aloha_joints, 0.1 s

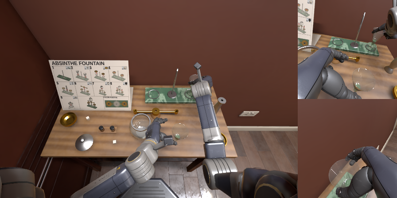R joints 11 23 -15 79 -25 -54 97, 652 -269 157, 66 24 -71, 34 -94 0, 68, tips 15 7 125, 24 92 126, 6 87 125, -10 42 56, -22 42 51. L joints -62 -11 0 114 -36 -58 104, 344 -87 167, 24 -68 -69, -94 -34 0, 94, tips 15 7 124, 23 -101 126, 6 -102 125, -10 -40 66, -21 -39 60. Torso joints 703. Base. Head 0 54. Camera 107 -1 734, 59 0 -81, 0 -100 0
[-1.074, -0.195, 0.004, 1.993, -0.634, -1.017, 1.818, 0.98, 0.015, 0.007, 0.124, 0.023, -0.101, 0.126, 0.006, -0.102, 0.125, -0.010, -0.040, 0.066, -0.021, -0.039, 0.060, 0.198, 0.394, -0.258, 1.383, -0.445, -0.945, 1.686, 0.70, 0.015, 0.007, 0.125, 0.024, 0.092, 0.126, 0.006, 0.087, 0.125, -0.010, 0.042, 0.056, -0.022, 0.042, 0.051, 0.703, 0.000, 0.000, 0.000, 0.002, 0.941]

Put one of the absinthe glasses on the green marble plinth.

[-1.075, -0.197, 0.003, 1.994, -0.636, -1.017, 1.820, 0.98, 0.015, 0.007, 0.124, 0.023, -0.101, 0.126, 0.006, -0.102, 0.125, -0.010, -0.040, 0.067, -0.021, -0.039, 0.059, 0.198, 0.389, -0.256, 1.351, -0.460, -0.909, 1.707, 0.55, 0.016, 0.018, 0.124, 0.023, 0.086, 0.126, 0.006, 0.083, 0.124, -0.010, 0.042, 0.056, -0.022, 0.042, 0.050, 0.703, 0.000, 0.000, 0.000, 0.005, 0.941]
